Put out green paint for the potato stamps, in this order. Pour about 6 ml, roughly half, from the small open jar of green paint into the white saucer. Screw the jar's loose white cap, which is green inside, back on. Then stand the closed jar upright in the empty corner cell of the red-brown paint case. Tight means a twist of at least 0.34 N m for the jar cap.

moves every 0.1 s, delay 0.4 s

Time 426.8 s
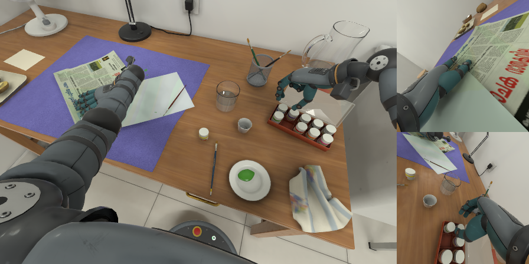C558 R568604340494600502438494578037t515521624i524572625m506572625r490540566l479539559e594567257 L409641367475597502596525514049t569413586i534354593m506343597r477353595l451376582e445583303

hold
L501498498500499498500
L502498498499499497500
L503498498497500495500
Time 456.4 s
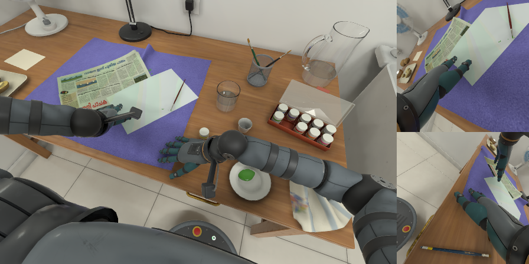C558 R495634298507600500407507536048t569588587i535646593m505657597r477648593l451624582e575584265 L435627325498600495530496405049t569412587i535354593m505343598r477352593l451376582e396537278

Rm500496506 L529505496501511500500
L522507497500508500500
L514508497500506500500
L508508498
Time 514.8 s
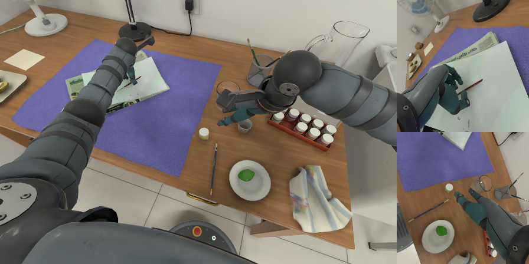C558 R530599306513593467474536590048t569588587i535646593m506655600r477648593l451624582e588555267 L429629388500600500576499435008t518469606i518436608m507457574r490460566l479461560e437578304

hold
L501500498
hold
hold
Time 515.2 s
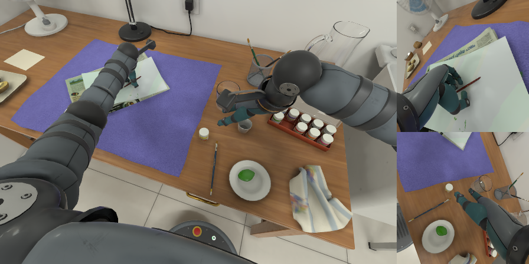C558 R530599306513593467474536590048t569588587i535646593m506655600r477648593l451624582e588555267 L429632388500600499576499435008t518469606i518436608m507457574r490460566l479461560e438579304

hold
Lt500497500i501504500
Lt500495500i501505500
Li501505500
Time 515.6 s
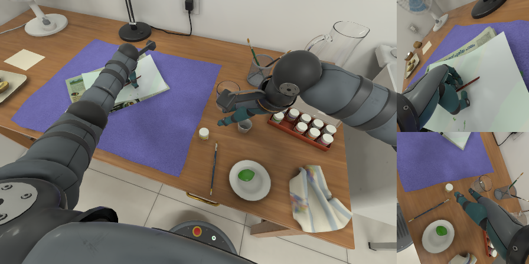C558 R530599306513593467474536590048t569588587i535646593m506655600r477648593l451624582e588555267 L429633388500600500576500436008t518469606i518436608m507457574r490460566l479461560e438579304

Li500505500
Li500505500
Lt500499500i500505500
Lt500498500i501505500
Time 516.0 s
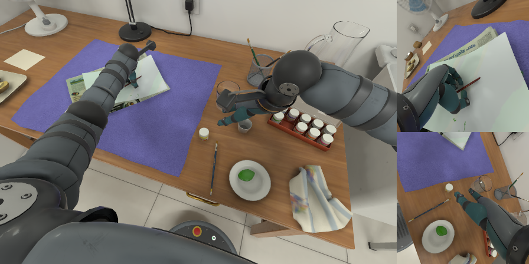C558 R530599306513593467474536590048t569588587i535646593m506655600r477648593l451624582e588555267 L429633388500600500576500436004t518467606i518439608m507457574r490460566l479461560e438579304

Lt500497500i501505500
Lt500501500i500501500
Lt500498498i500503498m500500499r500500499l500500499
Lt501496497i501505497m500500497r500500497l501500497
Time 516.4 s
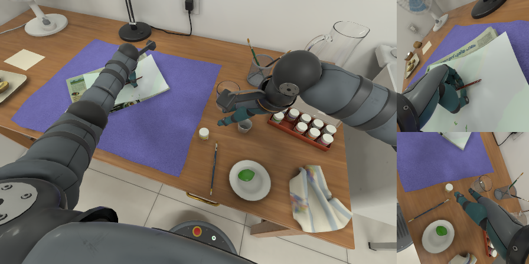C558 R530599306513593467474536590048t569588587i535646593m506655600r477648593l451624582e588555267 L429633388500600500576499436000t518464606i519444608m507457574r490460566l479461560e439579304

hold
Lm500500497r500500497l501500497
Lm500500497r500500497
Lt500498500m500500497l500500498
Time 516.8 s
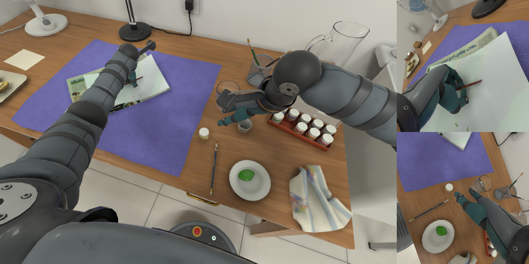C558 R530599307513593467474536590048t569588587i535646593m506655600r477648593l451624582e588555267 L429633388500600500576499436000t517464606i519447608m507457574r490460566l479461559e439579305

Lt500497500m500500497r500500497l500500498
Li500502500m500500497l500499498
Lm500500497r500499498
Lt500497499m500499498l500499499
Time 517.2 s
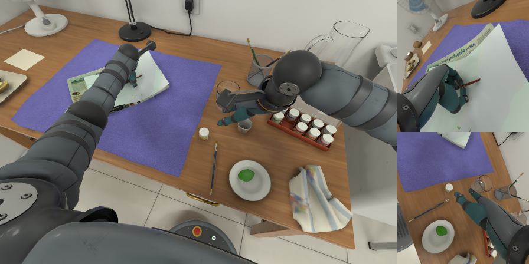C558 R530599306513593467474536590048t569588587i535646593m506655600r477648593l451624582e588555267 L429633388500600499576499436000t518461605i520450606m507456570r490460562l479461556e439579304

L499499497i500503499r500499499l500499499
L498499495t500496498r500499499
L497499493
L495498491
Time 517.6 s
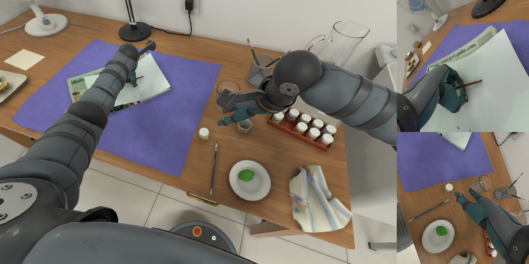C558 R530599306513593467474536590048t569588587i535646593m506655600r477648593l451624582e588555267 L429633388500600499576499435000t518461606i520450607m507456566r490460559l479460553e439579304

L493498489
L492498489
L492498488r500499499
L491498487
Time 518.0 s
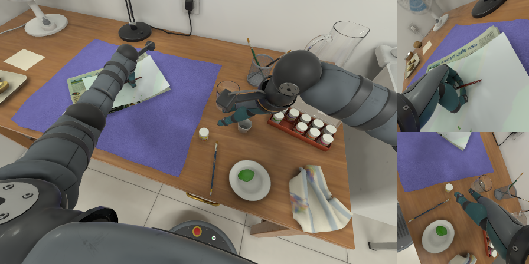C558 R530599306513593467474536590048t569588587i535646593m506655600r477648593l451624582e588555267 L428633387500600500576500435000t517461606i519450607m507455565r490458558l478459552e437580303

L491498487
L491498487i501503498
L491498487
L491498487
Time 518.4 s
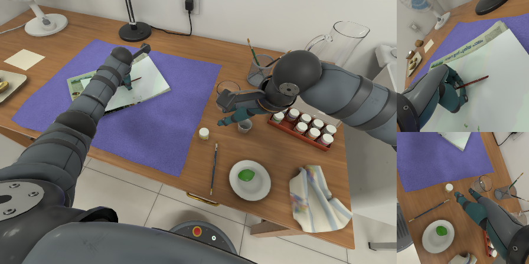C558 R530599306513593467474536590048t569588587i535646593m506655600r477648593l451624582e588555267 L425632383500600500576500436000t517461606i519450607m507455565r490458558l478459552e431582299

L492496488i500503498
L494492491
L496488494
L498487496
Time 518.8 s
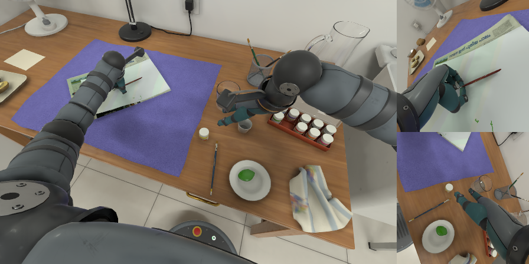C558 R530599306513593467474536590048t569588587i535646593m506655600r477648593l451624582e588555267 L421632378500600500576500435000t517461606i520450607m507455565r490457557l478459552e425584295

L499488497
L500491498
L500495498
hold
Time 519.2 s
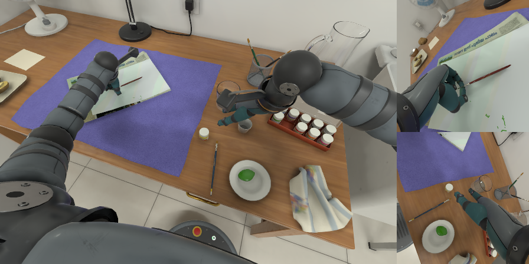C558 R530599307513593467474536590048t569588587i535646593m506655600r477648593l451624582e588555267 L418629374500600500576500435000t517460606i519451607m507455565r490457557l478459552e420584292

hold
hold
hold
hold
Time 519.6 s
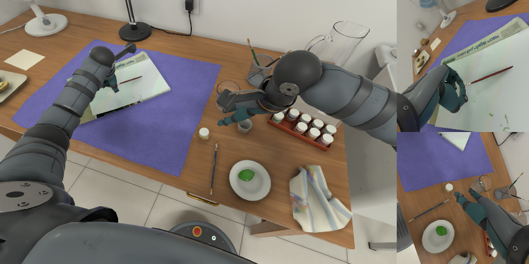C558 R530599307513593467474536590048t569588587i535646593m506655600r477648593l451624582e588555267 L417626374500600500576499435000t517460606i519451607m507455565r490457557l478459552e419583291

hold
hold
hold
L501500499
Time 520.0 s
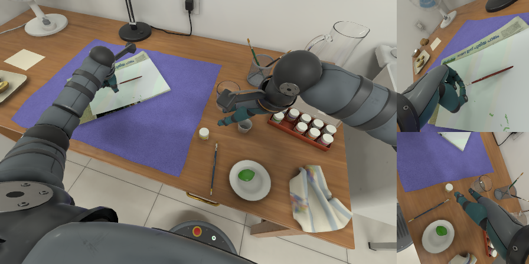C558 R530599307513593467474536590048t569588587i535646593m506655600r477648593l451624582e588555267 L417626374500600500576499436000t517460606i519451607m507455565r490457557l478459552e419583291

L501502499
L501505499
L501507499
L501508500
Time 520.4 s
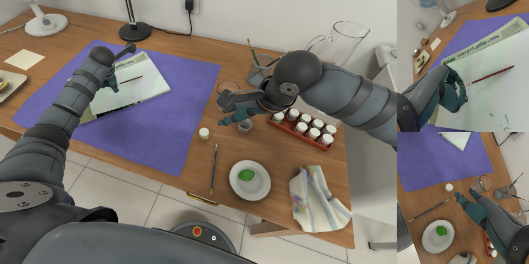C558 R530599307513593467474536590048t569588587i535646593m506655600r477648593l451624582e588555267 L417626374500600500576499436000t517460606i519451607m507455565r490457557l478459552e419583291

L502508500
L502507499
L501506499
L501504499
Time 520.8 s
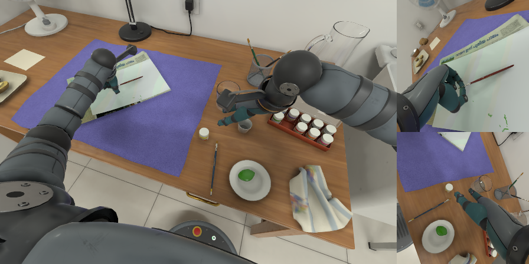C558 R530599307513593467474536590048t569588587i535646593m506655600r477648593l451624582e588555267 L417628374500600499576499436000t517460606i519451607m507455565r490457557l478459552e420583291

L501502499
Lt501499499i500498499m500500502r500501502l501500501
Lt501505501i499491501m499501505l500500503
Lt500509501i498487501r500501504l500501503
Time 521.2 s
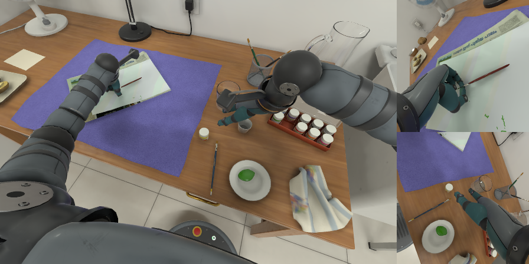C558 R530599306513593467474536590048t569588587i535646593m506655600r477648593l451624582e588555267 L418632374500600499576499435000t517460606i519450607m507455565r490457557l478459552e421585291

Lt500509501m500501507l500502506
Li499494500
Lm500500502r500500502
Lm500499501
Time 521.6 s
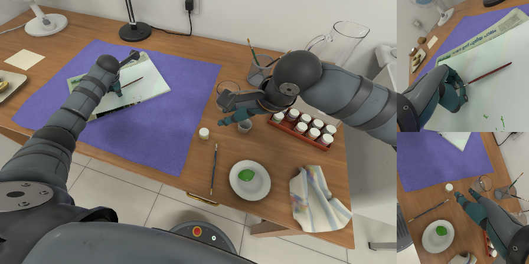C558 R530599307513593467474536590048t569588587i535646593m506655600r477648593l451624582e588555267 L418632374500600499576499435000t518461606i519447607m507456567r490458559l479459554e421585292

Lr500500502
L500497499r500500502
L501495499
L504494502500501500500r500500502
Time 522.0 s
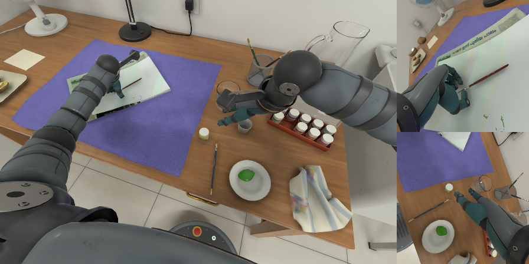C558 R530599307513593467474536590048t569588587i535646593m506655600r477648593l451624582e588555267 L418632374500600500576499435008t518470607i518436608m506457573r490459562l478461559e421585292

L507494505500502500500r500501501
L510496509500503500500
L513498511500503500500r500501501
L513499512500503500500
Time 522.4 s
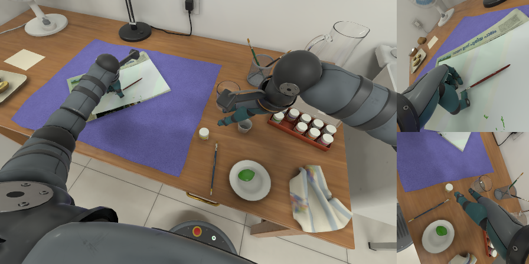C558 R530599307513593467474536590048t569588587i535646593m506655600r477648593l451624582e588555267 L418632374500600500576499435009t518470607i518436608m507456574r490459564l478461559e421585292

L513498512500503500500
L512498510500503500500
L511498509501503500500
L508499506
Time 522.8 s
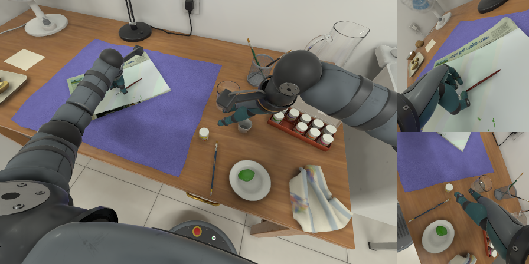C558 R530599307513593467474536590048t569588587i535646593m506655600r477648593l451624582e588555267 L422630379501600499574499433009t518470607i518436608m507456574r490460566l478461559e425584295

L505499503
hold
hold
hold
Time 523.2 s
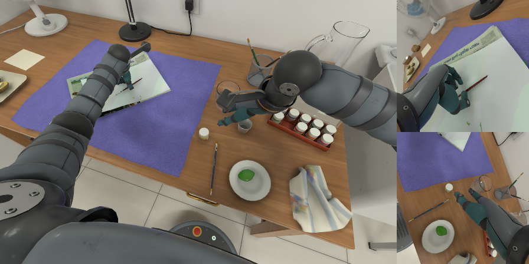C558 R530599306513593467474536590048t569588587i535646593m506655600r477648593l451624582e588555267 L427630384501600499571499429009t518470607i518436608m507456574r490460566l478461559e431582300

hold
hold
hold
hold
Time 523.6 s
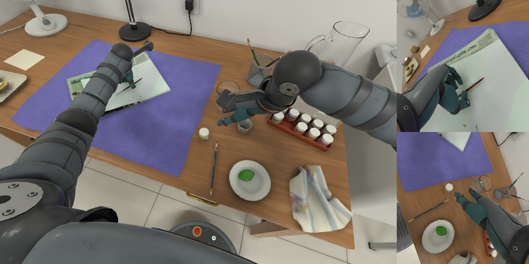C558 R530599306513593467474536590048t569588587i535646593m506655600r477648593l451624582e588555267 L429630385501600499570499429009t518470607i518436608m507456574r490460566l478461559e432581300

hold
hold
hold
hold
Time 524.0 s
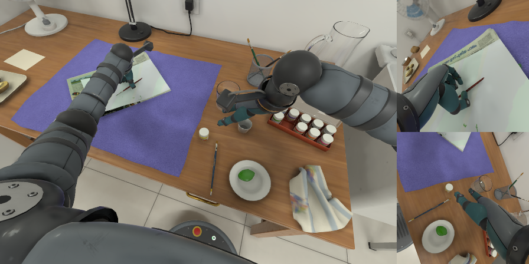C558 R530599306513593467474536590048t569588587i535646593m506655600r477648593l451624582e588555267 L428630385501600499570499429009t518470607i518436608m507456574r490460566l478461559e432582300

hold
hold
hold
hold
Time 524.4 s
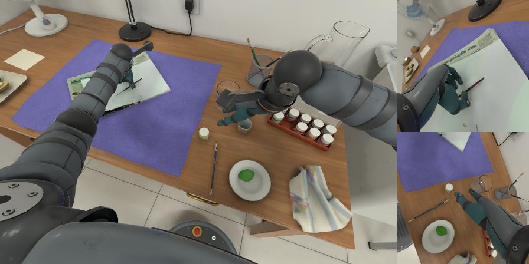C558 R530599306513593467474536590048t569588587i535646593m506655600r477648593l451624582e588555267 L428630385501600499570499429009t518470607i518436608m507456574r490460566l478461559e432582300

L501500498500499500500
L502501497500498500500
L503502497500496501500
L503502497500496501500
